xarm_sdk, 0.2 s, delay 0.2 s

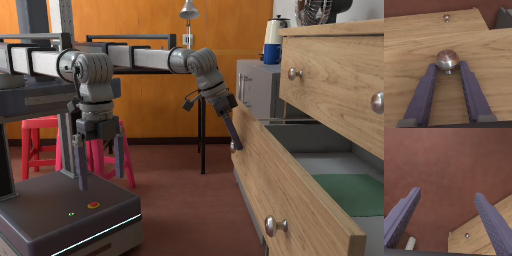R 740 -220 624, 0 0 -100, 0 100 0, 80. L 845 139 645, 29 29 -91, -71 71 0, 32. Camera 1357 -587 922, -66 70 -26, 73 68 0
right.set_servo_cartesian([740.4, -220.1, 624.1, -179.9, -0.2, 180.0])
right.set_gripper_position(850)
left.set_servo_cartesian([845.1, 139.3, 644.8, 179.9, 24.4, -134.9])
left.set_gripper_position(345)

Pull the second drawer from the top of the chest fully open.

right.set_servo_cartesian([739.6, -220.3, 625.0, -180.0, -0.1, 180.0])
left.set_servo_cartesian([777.3, 68.7, 643.8, 180.0, 22.8, -134.9])
left.set_gripper_position(0)
